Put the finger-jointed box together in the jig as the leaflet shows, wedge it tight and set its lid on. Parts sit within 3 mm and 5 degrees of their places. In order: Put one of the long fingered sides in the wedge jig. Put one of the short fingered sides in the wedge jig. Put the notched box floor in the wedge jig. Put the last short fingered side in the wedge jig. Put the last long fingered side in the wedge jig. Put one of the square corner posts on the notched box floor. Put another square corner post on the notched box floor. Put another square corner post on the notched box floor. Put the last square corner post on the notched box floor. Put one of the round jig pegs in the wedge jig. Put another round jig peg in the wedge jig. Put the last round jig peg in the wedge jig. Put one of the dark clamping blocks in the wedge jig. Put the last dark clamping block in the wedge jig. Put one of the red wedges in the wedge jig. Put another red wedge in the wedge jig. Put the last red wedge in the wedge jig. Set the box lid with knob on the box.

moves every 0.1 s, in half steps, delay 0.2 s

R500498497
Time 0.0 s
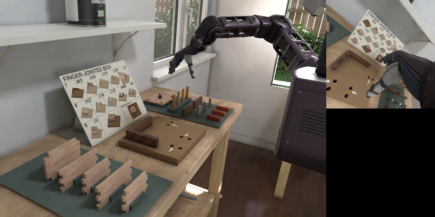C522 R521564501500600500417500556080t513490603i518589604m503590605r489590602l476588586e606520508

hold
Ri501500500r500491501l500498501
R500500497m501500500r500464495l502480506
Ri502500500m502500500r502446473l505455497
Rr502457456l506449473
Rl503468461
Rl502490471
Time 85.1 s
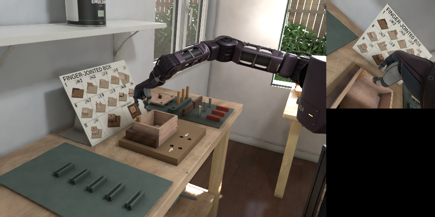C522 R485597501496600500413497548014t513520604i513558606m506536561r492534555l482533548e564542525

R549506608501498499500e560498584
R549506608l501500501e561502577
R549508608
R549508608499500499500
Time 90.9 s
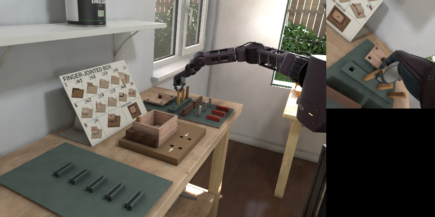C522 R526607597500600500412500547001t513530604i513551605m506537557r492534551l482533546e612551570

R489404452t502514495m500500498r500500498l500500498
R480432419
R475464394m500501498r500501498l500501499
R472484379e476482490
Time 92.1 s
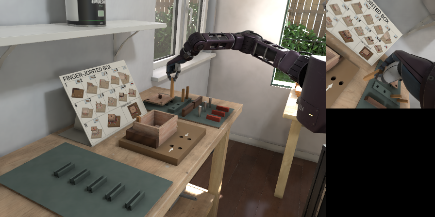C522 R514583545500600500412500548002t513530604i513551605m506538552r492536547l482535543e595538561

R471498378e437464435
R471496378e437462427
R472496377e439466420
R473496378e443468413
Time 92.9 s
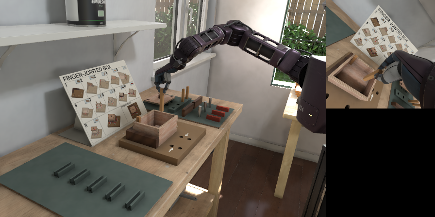C522 R503583501501600500412500547002t513530604i513551605m506538552r492536547l482535542e574528535

R498552463e481516469
R502556484e485526487
R503542494
R503522497
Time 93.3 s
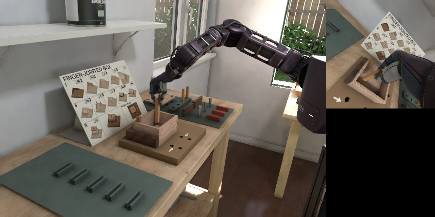C522 R499590486500600500412500547002t513530604i513551605m506538552r492536547l482535542e567529522

hold
R503498497
hold
hold
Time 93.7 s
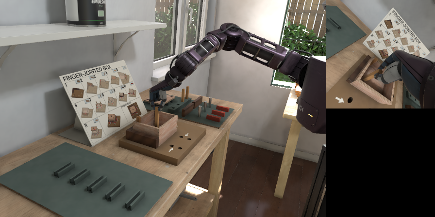C522 R499595486500600500412500547002t513530604i513551605m506538552r492536547l482535542e566530522

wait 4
R503500497
R503504497
R504508496
R503510494
R504510493
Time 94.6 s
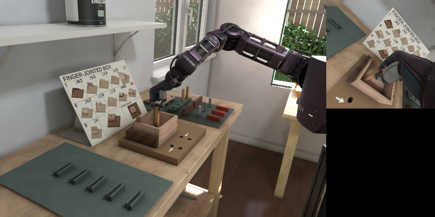C522 R499595486500600500412500547002t513530604i513551605m506538552r492536547l482535542e566531522

R504510493
R504510493499498501500
R503510494
R503510494
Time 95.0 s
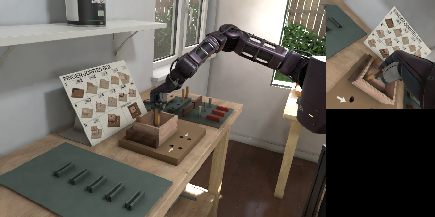C522 R500597485500600500412500547002t513530604i513551605m506538552r492536547l482535542e566532521

R503510494
R503510494
R503510494
R503510494
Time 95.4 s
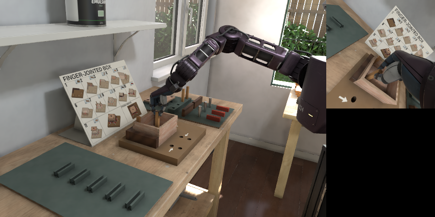C522 R500600484500600499411500546002t513530604i513551605m506538552r492536547l482535542e565533521

R504510493499498501500
R504510493
R503510494
R503510494
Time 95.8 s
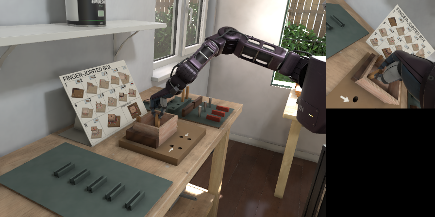C522 R500602483499600498411500545002t513530604i513551605m506538552r492536547l482535542e565534521

R503510494
R503510494
R503510497
R503510497
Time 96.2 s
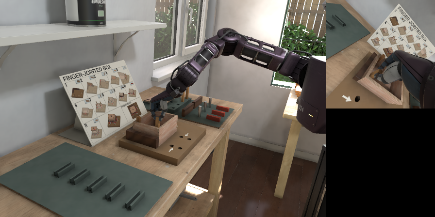C522 R500604483499600498411500545002t513530604i513551605m506538552r492536547l482535542e564536521

R503512497
R503512497
R503510497
R503506497503500500500
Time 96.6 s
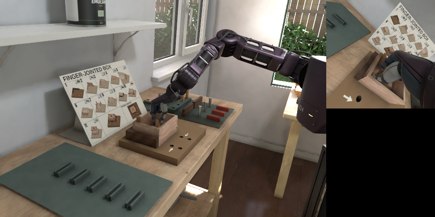C522 R501607482499600498411500545002t513530604i513551605m506538552r492536547l482535542e564537521

R501506496e496500490
R501506496504500501500e497496489
hold
hold
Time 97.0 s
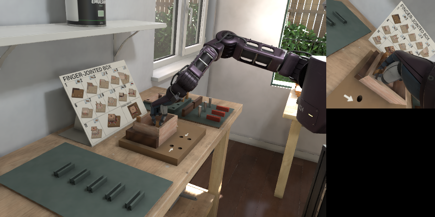C522 R501609482499600499411500545002t513530604i513551605m506538552r492536547l482535542e563537519

hold
Rt501510497i502490497
Rt500503499i500497499
Rt500499500i500501500
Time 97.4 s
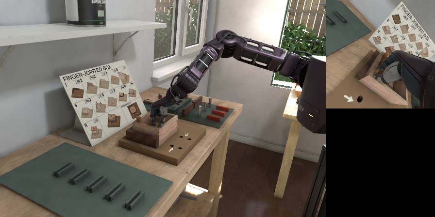C522 R501609482499600500411499545002t513530604i513551605m506538552r492536547l482535542e563537519

R501500499t500497500i500503500
Rt500494500i500505500
Rt500492500i500507500m500500502r500498502l500499501
Rt500494500i500503500m500498506r500498505l500498504
Rm500498507r500499504l500499503
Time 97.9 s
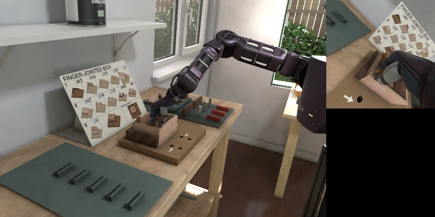C522 R501609482499600500411499545009t513525604i513556605m506538553r492536547l482535542e563537519

R503494497m499499506r500500503l501499505
R503478497m499501504r500500502
R503460500m500500502l501500503
R504440510m500500502r500500502
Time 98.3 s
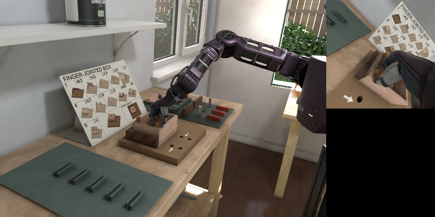C522 R501609482499600500411499545013t513521604i513558605m505536560r492534552l482533547e563537519

R510436527m500500501l500500501
R518454558501500499500m500501501r500500502l500500501
R524480585e537482570
R530498605e544492580
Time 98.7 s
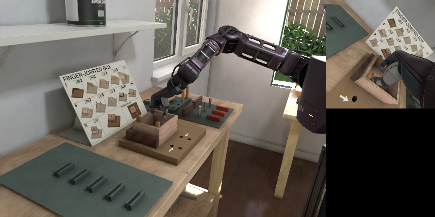C522 R501599485499600500411499545013t513521604i513558605m505536562r492534554l482533549e566532522

R531504609501500499500e550504586
R532506611e554524590
R531506609503502497500e557528584
R530506611e561530580
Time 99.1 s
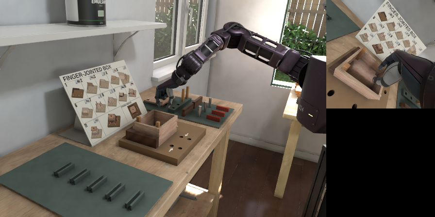C522 R507597506499600501411499545014t513521604i513558605m505537562r492534555l482533550e577532542

R530504611e564536574
R531506612501500499500
R531508612e568540562
R530506611503500500500e569536553
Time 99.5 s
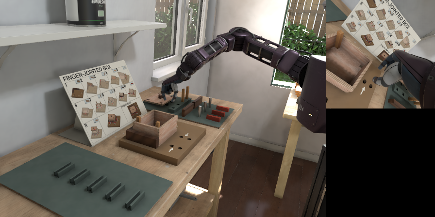C522 R512599528501600502411500546014t513521604i513558605m505537562r492534555l482533550e589538556

R531506612504502499500
R531504609
R531504609
R531506612
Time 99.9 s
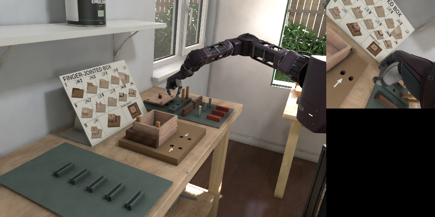C522 R517600548501600503411500546014t513521604i513558605m505537562r492534555l482533550e599543564

R531506612503500500500
R531506612
R530504611504502499500
R528506609
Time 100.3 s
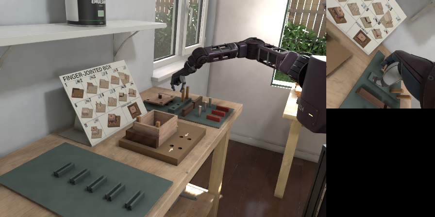C522 R524601573502600504411500546014t513521604i513558605m505537562r492534555l482533550e612549570

R530506611
R528506609501500499500
R528504604
R521502582503500500500e493496496
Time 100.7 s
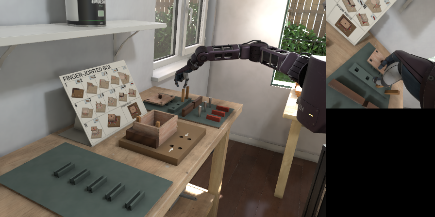C522 R530603595503600505412500547014t513521604i513558605m505537562r492534555l482533550e616552571

R516502554
R508498526
hold
hold
